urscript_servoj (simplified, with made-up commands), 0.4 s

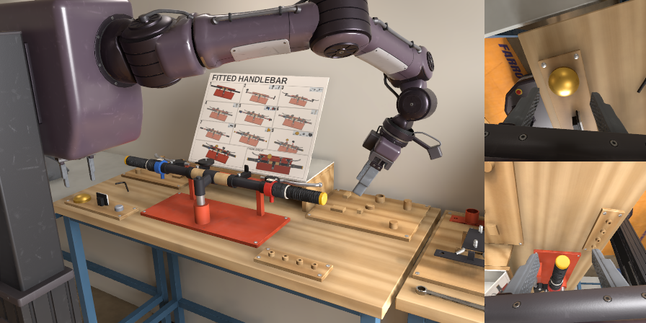R joints 112 67 -137 68 -76 46 -18, 445 -462 161, -13 49 -87, -97 -25 0, 70. L joints 59 91 -88 121 -64 -14 6, 324 386 68, 0 0 -100, 94 -35 0, 68. Torso joints 811. Base. Camera -479 -784 545, 78 54 -32, 55 -83 -5
right: servoj([1.9504, 1.1711, -2.3915, 1.1955, -1.3244, 0.8099, -0.3127])
right: rq_move(92)
left: servoj([1.0366, 1.5861, -1.5273, 2.1032, -1.1198, -0.2425, 0.1050])
left: rq_move(97)
set_torso([0.811])
set_base([0.000, 0.000, 0.0000])

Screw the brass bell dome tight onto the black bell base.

right: servoj([1.9495, 1.1715, -2.3914, 1.1958, -1.3245, 0.8109, -0.3134])
left: servoj([1.0263, 1.5844, -1.5333, 2.0979, -1.1023, -0.2479, 0.0985])
